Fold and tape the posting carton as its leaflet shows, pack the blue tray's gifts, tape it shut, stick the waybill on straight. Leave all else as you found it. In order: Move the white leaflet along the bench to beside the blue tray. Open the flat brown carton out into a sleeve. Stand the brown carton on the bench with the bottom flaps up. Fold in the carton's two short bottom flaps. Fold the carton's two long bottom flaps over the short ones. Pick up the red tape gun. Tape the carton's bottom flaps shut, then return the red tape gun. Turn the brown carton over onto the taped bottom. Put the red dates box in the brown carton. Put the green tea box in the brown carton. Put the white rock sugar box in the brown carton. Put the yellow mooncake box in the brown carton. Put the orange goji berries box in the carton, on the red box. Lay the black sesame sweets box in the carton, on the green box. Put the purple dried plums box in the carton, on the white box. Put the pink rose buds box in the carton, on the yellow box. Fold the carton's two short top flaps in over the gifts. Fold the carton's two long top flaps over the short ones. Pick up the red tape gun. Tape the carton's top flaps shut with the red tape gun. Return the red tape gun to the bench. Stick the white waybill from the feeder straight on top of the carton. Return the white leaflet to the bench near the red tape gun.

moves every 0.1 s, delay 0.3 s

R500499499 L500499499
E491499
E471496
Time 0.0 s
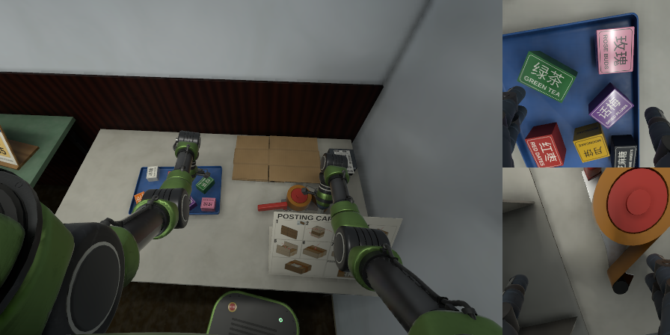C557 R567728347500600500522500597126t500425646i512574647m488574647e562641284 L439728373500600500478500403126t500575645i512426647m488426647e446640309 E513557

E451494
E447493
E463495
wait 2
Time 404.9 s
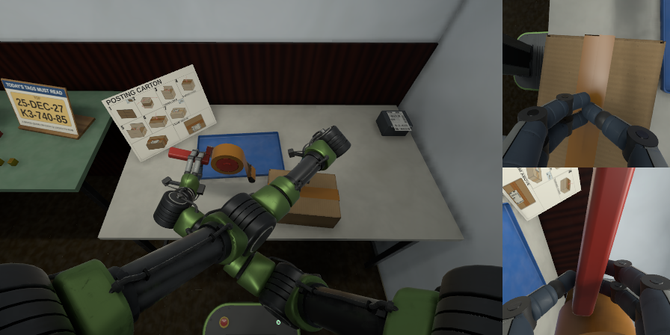C555 R457660371517500599505400499017t500482645i512519647m488514646e520648267 L542684363472593477503525597000t500504644i512496646m488496646e497621297 E500555

hold
R500499498
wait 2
Ri500474488m500493498 L501496502498499500500
L502491505
L504484507501500500500
L506481505506501499500
L505484502506501499500
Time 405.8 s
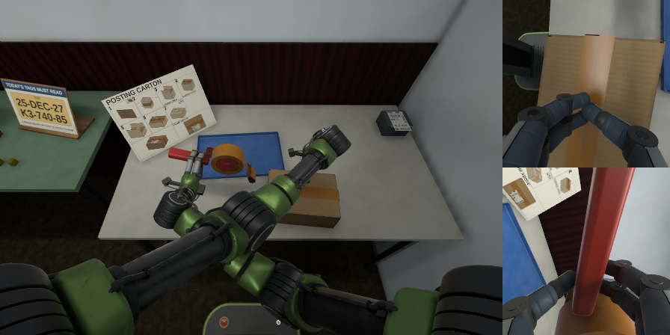C555 R457660371517500599505400499017t500482645i512519647m488514646e520648267 L542684364472593476503526596000t500504644i512496646m488496646e497620297 E500555

hold
Lm500501499
Lt500499499
hold
hold
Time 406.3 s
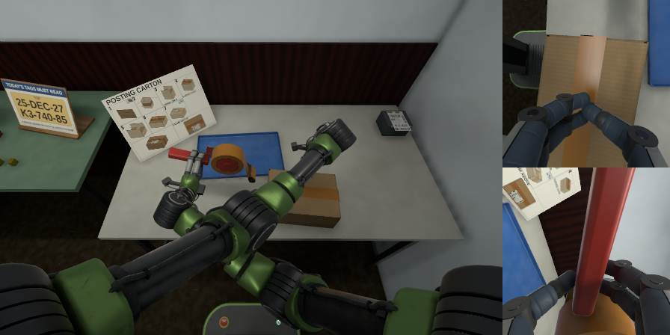C555 R457660371517500599505400499017t500482645i512519647m488514646e520648267 L544678366473594481504521598000t500504644i512496646m488496646e498619298 E500555

Lt500499500
R500497498 L500497498
R500492498e499493501 L500492498e500493500
R499484499e499485501 L500485498e500485500
R499475499e499478501 L500476499m500502500e500478501
R500469499e499475502 L500470499e500475501
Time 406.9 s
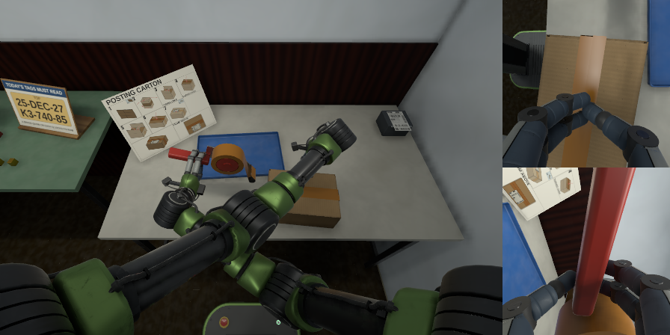C555 R457660370517500599505400499017t500482645i512519647m488514646e520648267 L544678366473594481504521598000t500504644i512496646m488496646e498619297 E500555

R500470499e499475501 L500470499e500475501
R500473499e499475501 L500473499e500475501
R500477499e499476501 L499477498e500475501
R500475499e499475501 L499476499e500475501
R500475499e499475501 L499476499e500475501
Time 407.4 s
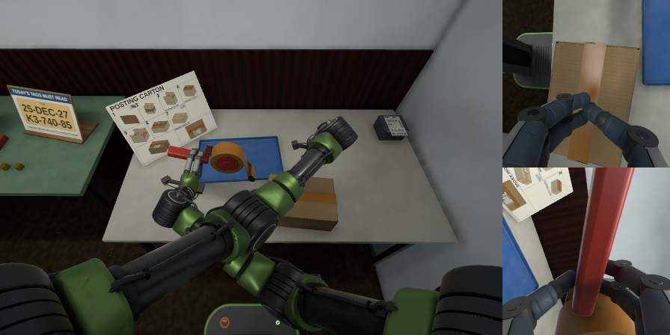C555 R457658371517500599505400499017t500482645i512519647m488514646e520649267 L544676366473594481504521598000t500504645i512496646m488496647e498620297 E500555

R500475498e499475501 L500476499e500475501
R500476498e499475501 L500476498e500475501
R500475498e499475501 L500476498e500474501
R499476499e499475501 L500477498e500474501
R499481499e499475501 L500481499e500474501
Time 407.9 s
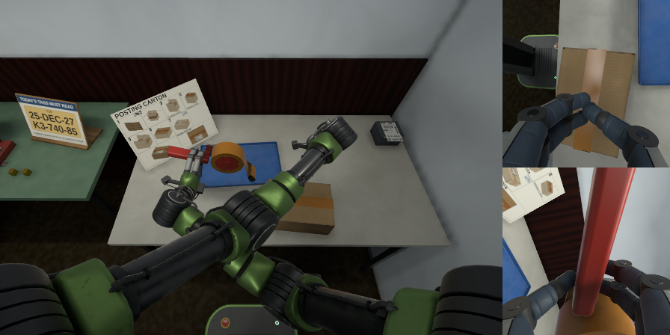C555 R457658370517500599505400499017t500482645i512519647m488514646e520648267 L544676366473594481504521598000t500504645i512496646m488496647e498619297 E500555

R500488499e500482501 L500488499e500482501
hold
hold
hold
Lm500502499
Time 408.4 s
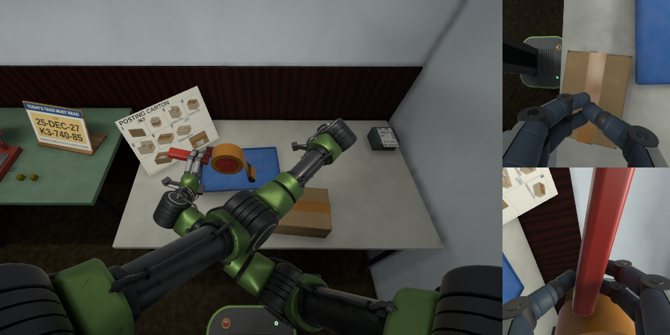C555 R457660371517500599505400499017t500482645i512519647m488514646e520648267 L544678366473594481504521598000t500504645i512496646m488496647e498619298 E500555

hold
Lt500498499
B503501500
B509503500
R499499500 B516505500
Rt500520492i500473487 L498500502500500500500 B523507500
B530509500
